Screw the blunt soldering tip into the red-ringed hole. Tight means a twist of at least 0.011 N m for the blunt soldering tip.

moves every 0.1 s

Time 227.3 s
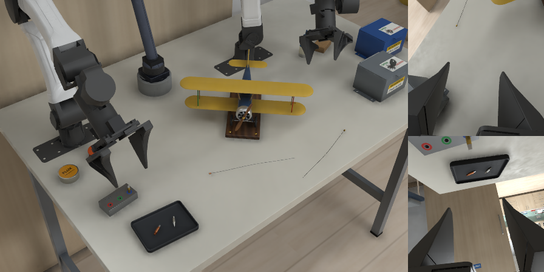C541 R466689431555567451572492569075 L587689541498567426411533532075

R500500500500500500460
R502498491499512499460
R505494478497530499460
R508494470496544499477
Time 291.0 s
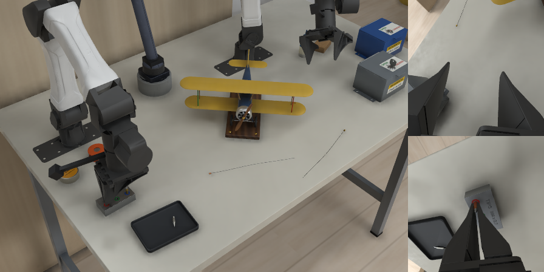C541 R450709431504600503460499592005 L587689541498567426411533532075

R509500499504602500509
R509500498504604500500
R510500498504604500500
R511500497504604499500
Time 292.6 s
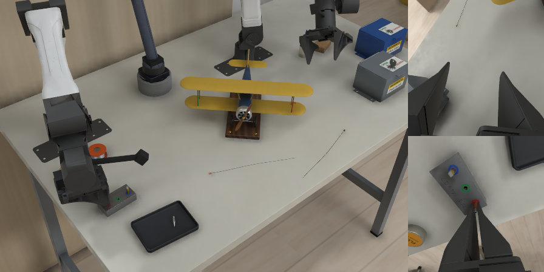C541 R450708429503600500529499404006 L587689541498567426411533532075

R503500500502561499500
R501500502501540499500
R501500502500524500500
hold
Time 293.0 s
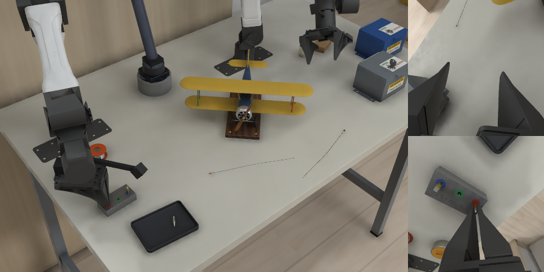C541 R450708430504600500491501400006 L587689541498567426411533532075

hold
R501499501499497500512
R500499501499486499500
R500498502499469498500
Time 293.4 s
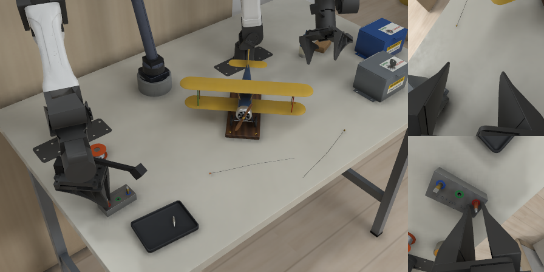C541 R450708430503600501490501400018 L587689541498567426411533532075

R500497503499450497500
R501497503499432497500
R501497502498417497500
R500498502497407496500
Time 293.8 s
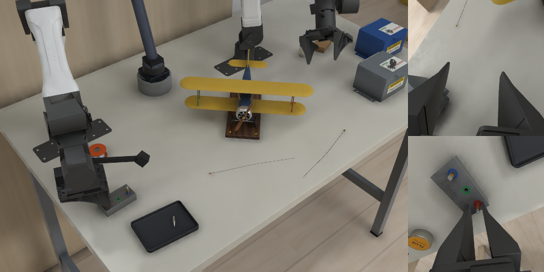C541 R451708430504600501537499407018 L587689541498567426411533532075

R498499503497401497500
R497500503497399497500
R498501502497398497500
R499501501497397497500
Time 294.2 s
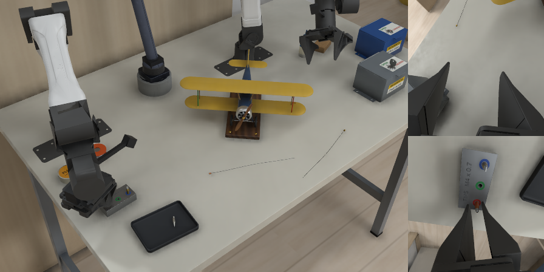C541 R450708430505600501592496460018 L587689541498567426411533532075

R499501499497398497500
R499501498497398497500
R499501497497398497500
R500500496496398497500
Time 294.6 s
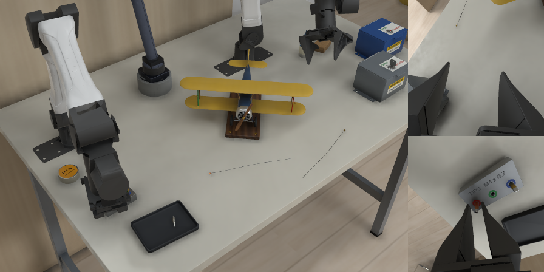C541 R451708430505600501595495530018 L587689541498567426411533532075

R501500496494398497500
R503500495494398497500
R504500496494397497500
R504499498494397497500
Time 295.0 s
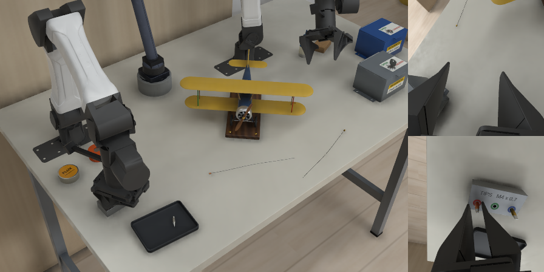C541 R451709430505600502534496594018 L587689541498567426411533532075

R506499497494397496500
R507499497494397496500
R508499497494400496500
R506499498495408496500
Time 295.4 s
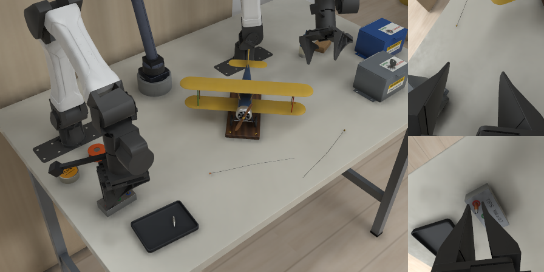C541 R451709430504600503456499590018 L587689541498567426411533532075

R504499498495420496500
R502499499496440496500
R501499500497460497500
R501500500
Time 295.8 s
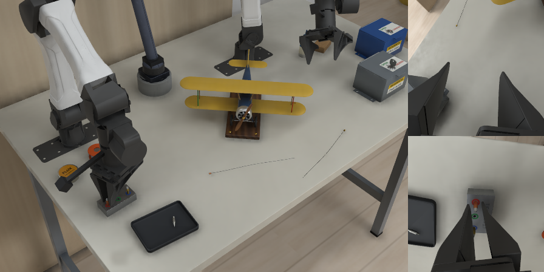C541 R450709431505600503417502555018 L587689541498567426411533532075

hold
hold
R498499500499495500497
R495498500499497501496
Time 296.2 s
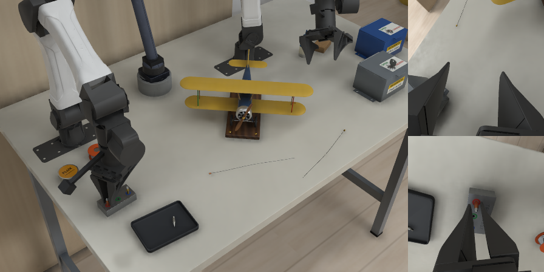C541 R451709431504600503413502548014 L587689541498567426411533532075

R493498501500503502500
R492498502500512502497
R496499503501532502500
R500499503502553502497
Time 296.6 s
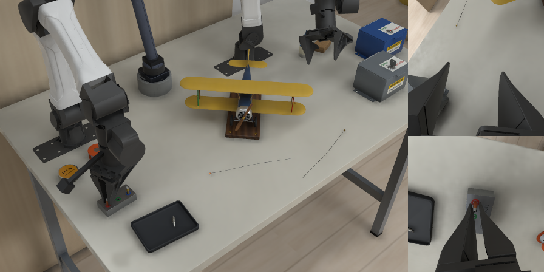C541 R450709431504600503416502555006 L587689541498567426411533532075

R503500502503572501500
R504501500504586501497
R505501500504595501500
R506501500504599502500
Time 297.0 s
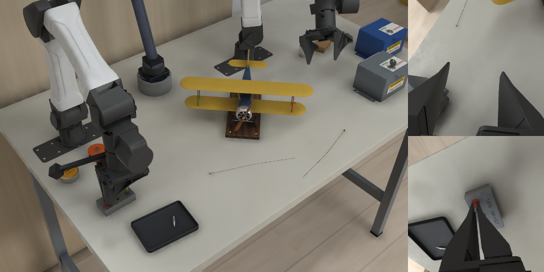C541 R450709431504600503455499589005 L587689541498567426411533532075

R508500500504601501509
R509500500504602501500
R510500499504602501500
R511500498504602501500
